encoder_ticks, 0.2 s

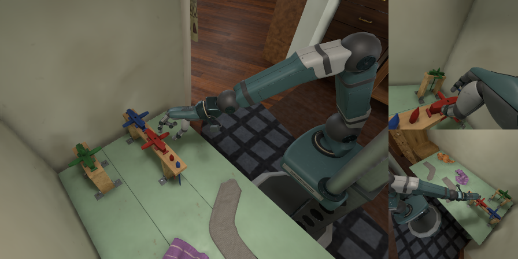R joints -56 17 107 -10 21, 400 554 245, 10 53 -84, 72 55 43, 23, tips 15 20 124, 15 73 126, 6 43 74. Torso joints 492. Base. Camera -32 755 854, 50 -37 -78, -59 -81 0
1409,2236,3270,1939,2290,23,15,20,124,15,73,126,6,43,74,492,0,0,2048

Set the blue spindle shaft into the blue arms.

1383,2225,3274,1940,2112,23,15,20,124,15,73,126,6,43,73,492,0,0,2048
